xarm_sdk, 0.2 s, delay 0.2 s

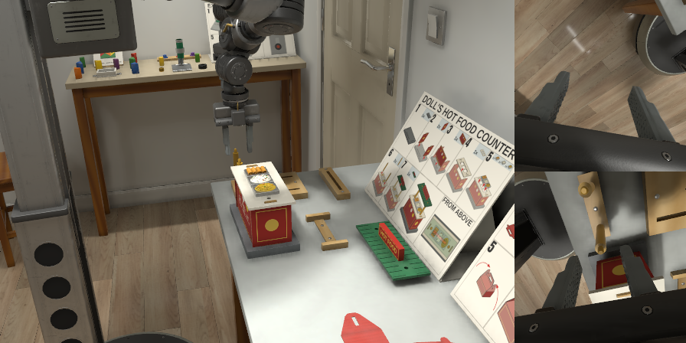R 360 42 148, 0 -1 -100, 100 -8 0, 45. L 417 330 241, 0 0 -100, -83 -56 0, 68. Base. Camera 92 -1252 691, 21 88 -42, 97 -25 -4
right.set_servo_cartesian([360.3, 41.9, 147.8, 179.9, 0.3, 85.4])
right.set_gripper_position(348)
left.set_servo_cartesian([417.4, 329.6, 240.9, 179.9, 0.0, -55.7])
left.set_gripper_position(525)
base.move(0.0, 0.0, 0.0)

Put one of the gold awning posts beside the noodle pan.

right.set_servo_cartesian([360.4, 40.9, 143.0, 179.8, 0.1, 85.5])
left.set_servo_cartesian([417.4, 329.2, 241.0, 179.9, 0.1, -55.7])
